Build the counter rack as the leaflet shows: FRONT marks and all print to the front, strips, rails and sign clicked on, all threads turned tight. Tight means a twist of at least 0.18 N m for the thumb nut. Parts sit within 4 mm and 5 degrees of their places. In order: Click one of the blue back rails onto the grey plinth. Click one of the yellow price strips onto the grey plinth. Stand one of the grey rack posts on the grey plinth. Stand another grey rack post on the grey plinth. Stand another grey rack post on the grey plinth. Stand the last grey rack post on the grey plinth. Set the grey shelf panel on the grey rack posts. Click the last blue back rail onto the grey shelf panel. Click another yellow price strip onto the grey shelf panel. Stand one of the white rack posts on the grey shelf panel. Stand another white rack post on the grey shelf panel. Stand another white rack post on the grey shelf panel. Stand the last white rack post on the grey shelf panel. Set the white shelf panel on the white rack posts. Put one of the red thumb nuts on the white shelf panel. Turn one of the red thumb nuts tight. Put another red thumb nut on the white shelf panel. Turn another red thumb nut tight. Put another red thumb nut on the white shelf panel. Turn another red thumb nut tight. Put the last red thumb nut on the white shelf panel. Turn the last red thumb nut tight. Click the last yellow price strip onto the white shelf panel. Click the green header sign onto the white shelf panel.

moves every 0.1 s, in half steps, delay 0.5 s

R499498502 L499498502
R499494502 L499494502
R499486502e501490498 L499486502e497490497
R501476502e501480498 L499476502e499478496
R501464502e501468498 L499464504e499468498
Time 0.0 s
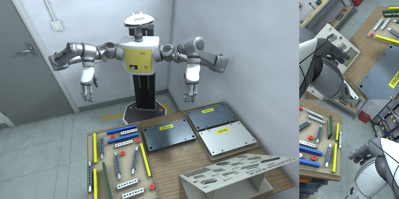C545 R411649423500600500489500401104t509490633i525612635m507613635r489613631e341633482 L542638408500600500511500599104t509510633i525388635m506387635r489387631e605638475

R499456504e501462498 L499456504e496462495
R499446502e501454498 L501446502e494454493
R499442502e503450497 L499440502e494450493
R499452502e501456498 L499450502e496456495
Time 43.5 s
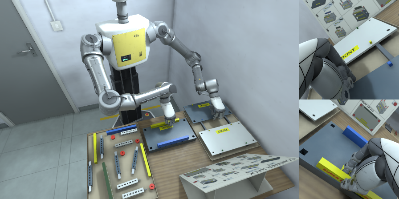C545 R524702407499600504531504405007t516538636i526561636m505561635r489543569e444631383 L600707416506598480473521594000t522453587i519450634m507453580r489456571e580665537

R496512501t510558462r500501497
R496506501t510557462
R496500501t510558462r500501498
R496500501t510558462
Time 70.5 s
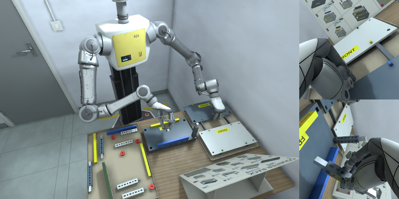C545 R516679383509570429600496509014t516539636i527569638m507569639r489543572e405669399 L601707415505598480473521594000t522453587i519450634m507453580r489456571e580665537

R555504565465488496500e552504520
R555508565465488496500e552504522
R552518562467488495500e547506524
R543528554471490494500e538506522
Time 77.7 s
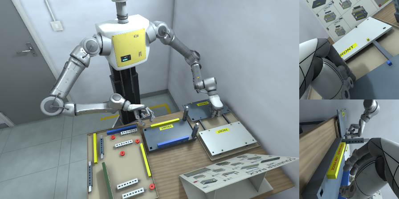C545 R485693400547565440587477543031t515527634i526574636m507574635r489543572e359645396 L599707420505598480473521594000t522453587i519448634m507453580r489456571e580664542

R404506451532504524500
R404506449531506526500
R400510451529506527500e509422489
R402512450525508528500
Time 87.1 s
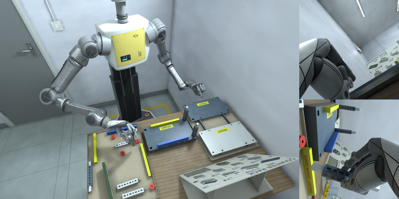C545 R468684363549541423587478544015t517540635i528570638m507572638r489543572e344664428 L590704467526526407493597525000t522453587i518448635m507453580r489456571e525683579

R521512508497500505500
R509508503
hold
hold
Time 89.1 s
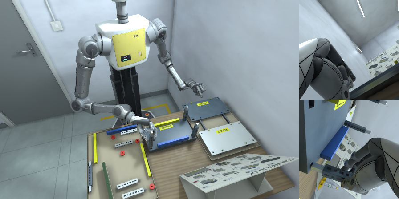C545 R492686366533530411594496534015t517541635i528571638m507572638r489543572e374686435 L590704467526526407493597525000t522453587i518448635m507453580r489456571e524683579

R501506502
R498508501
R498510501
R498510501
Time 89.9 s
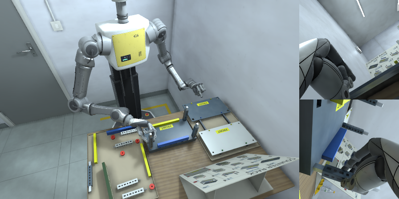C545 R491688365539529413592491538015t517541635i528571638m507572638r489543572e371685434 L590704467526526407493597525000t522453587i518448635m507453580r489456571e524683579

R498510501
R498510501
R499510502
hold
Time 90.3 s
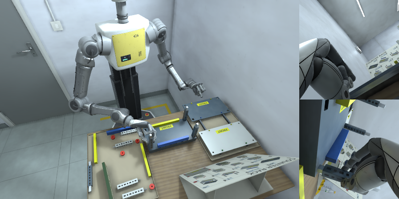C545 R491690365539529413592491538015t517541635i528571638m507572638r489543572e372686436 L590704467526526407493597525000t522453587i518448635m507453580r489456571e524683579

hold
hold
Rt498489500i500502500m500502500
Rt498485499i499506500m500505499
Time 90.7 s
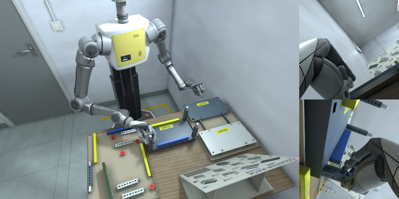C545 R491693365539529413592491538015t517541635i528571638m507572638r489543572e372686437 L590704467526526407493597525000t522453587i518448635m507453580r489456571e524683579

Rt498487498i499508499m500506498
Rt497483498i499508499m500504498
R498498501t499493500i499504499m499501499
Rt500498501i499500499
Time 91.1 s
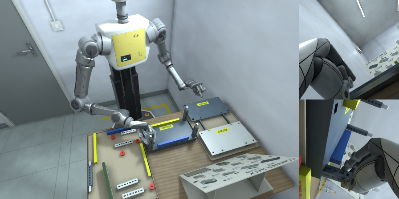C545 R491693365539529413592491538015t517540635i528571638m507572638r489543572e372687438 L590704467526526407493597525000t522453587i518448635m507453580r489456571e524683579

Ri499498498m500500499
Rm500500499
Rt500501500
Rt500501500
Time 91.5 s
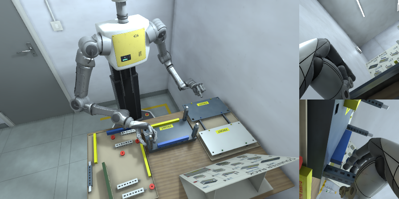C545 R491694365539529413592491538040t514522633i526579638m507578636r489543572e372687438 L590704467526526407493597525000t522453587i518448635m507453580r489456571e524683579

hold
hold
Lt501491505i501494502m499507502r500506503
Lt502482511i503490503m498504505r498501508
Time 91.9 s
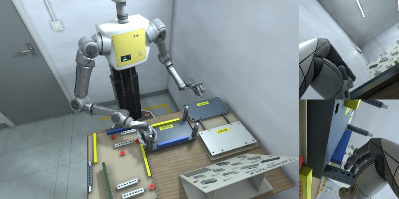C545 R491694365539529413592491538038t514523634i525577636m507578635r489543572e372687438 L590704467526526407493597525000t522453587i518448635m507453580r489456571e524683579

Lt502482510i503491502m498503506r499500509
Lt497505520i505497501m499501508r499499510
Lt494525524i505503500m500502507r500501507
Lt493531523m500502507r500502506
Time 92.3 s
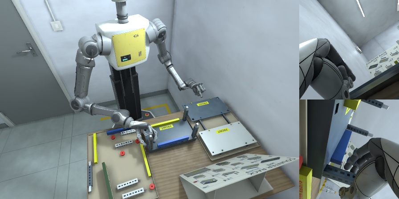C545 R491694365539529413592491538038t514524634i525577635m506578635r489543572e372687437 L590704467526526407493597525000t522452587i518448635m506453580r489457572e524683579

Lt493531517i501501500m500501507r500502506
Lt495522511m500501507r500502506
Lm500501507r501501506
Lt499503501m500500507r501501507
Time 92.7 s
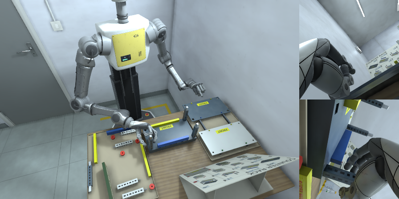C545 R491694365539529413592491538038t514524634i525577635m506578635r489543572e372687437 L590704467526526407493597525000t522444606i523433639m504458589r488459583e524683579

Lt499503501m500500507r500500507
Lt499507503m500500507r500500507
R497498503t500501500i500499500m500499500 Lt498509503m501499507r500499507
R491490517t500504500i500498500m500498500r500500499 Lt499506502m501499507r500499507
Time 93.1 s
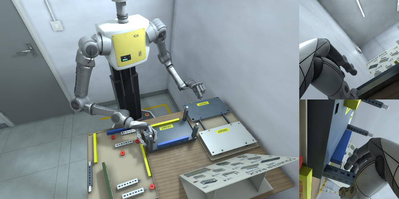C545 R491694365539529413592491538038t514524634i525577635m506578635r489543572e372687437 L590704467526526407493597525018t514482630i525435638m505460599r488462591e524683579

R482482530t500501500i500499500m500499500 Lm500499504r500499507
R461478539507496496500 Lr500499507
R437478535515490494500 Lr500498507
R412486514523484493500 Lr500498506
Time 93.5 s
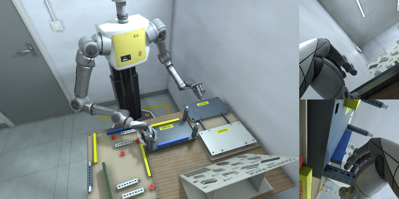C545 R491694365539529413592491538038t514524634i525577635m506578635r489543572e372687438 L590704467526526407493597525024t512488633i525435638m505460608r489462601e524683579

R399496490529480493500
R395504475532480497500
R397508468532482503500
R403508468532486509500 L501498502
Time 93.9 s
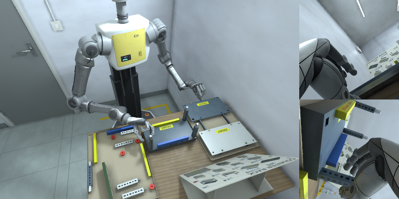C545 R486690372541532415591488540035t514525634i525576635m506576635r489543571e367685440 L590704467526526407493597525028t512492634i525435638m505459613r489460610e524683579

R407508469533488513500
R412508472532490518500
R417508473532494522500
R420508478530498524500
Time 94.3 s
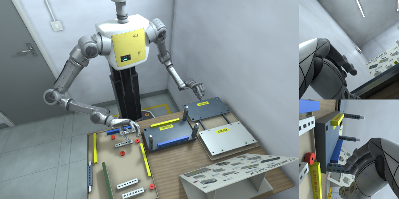C545 R466691370553546429585476548035t514525634i525576635m506576635r489543571e343665430 L590704467526526407493597525028t512492634i525435638m505459613r489459615e524683579

R424508483528500525500
R428508488527502527500
R431508493527504527500
R435510499525506528500
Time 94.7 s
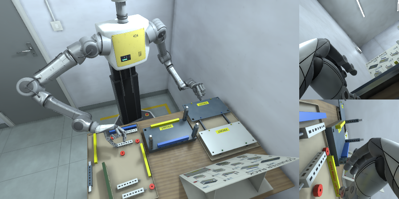C545 R447694365553566447583473549035t514525634i525576635m506576635r489543571e331632415 L590704467526526407493597525028t512492634i525435638m505459613r489459615e524683579

R437512506525508528500
R441512511525510528500
R444512515525510528500
R453514518520510525500
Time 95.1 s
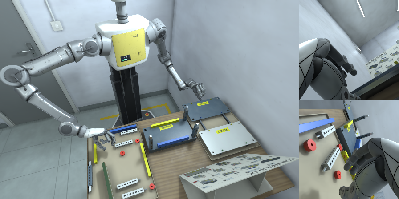C545 R431697362539584462588479543035t514525634i525576635m506576635r489543571e333607405 L590704467526526407493597525028t512492634i525435638m505459613r489459615e524683579

R463514517517508522500
R477516515513506515500
R488516510507504510500
R495510506504502505500
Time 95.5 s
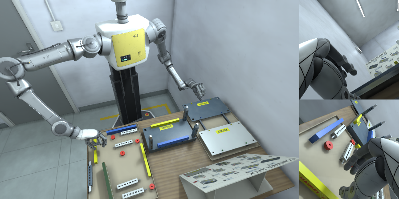C545 R417700364519595476593490534035t514525634i525576635m506576635r489543571e336595402 L590704467526526407493597525028t512492634i525435638m505459613r489459615e524683579

hold
R501498504
hold
hold
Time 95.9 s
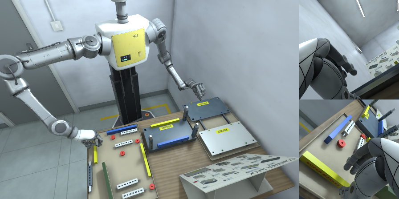C545 R410703367505599486596499529035t514525634i525576635m506576635r489543571e338590400 L590704467526526407493597525028t512492634i525435638m505459613r489459615e524683579

hold
R503498503
hold
R503498503
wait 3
